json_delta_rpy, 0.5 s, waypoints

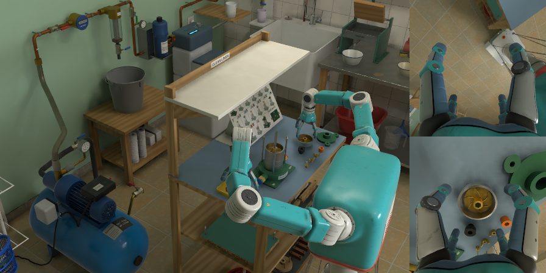R 406 -669 76, 1 0 -100, -92 40 -1, 115, tips 0 -64 123, 64 0 123, 0 64 124, -64 0 124. L 417 179 312, 0 0 -100, 0 -100 0, 126, tips 0 73 123, 73 0 123, 0 -73 123, -73 0 123. Base. Camera -155 1532 1486, 39 -74 -55, -88 -47 0

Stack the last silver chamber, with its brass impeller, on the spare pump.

{"right": {"position": {"x": 0.0, "y": 0.2, "z": -37.7}, "grip": 0.80, "thumb": {"thumb_x": 0.0, "thumb_y": 6.3, "thumb_z": 0.0}, "index": {"index_x": -9.7, "index_y": 0.0, "index_z": -0.1}, "middle": {"middle_x": 0.0, "middle_y": -7.6, "middle_z": -0.1}, "ring": {"ring_x": 7.0, "ring_y": 0.0, "ring_z": -0.1}}, "base": {"forward": -0.2, "left": 0.0, "turn_left": 0.0}}
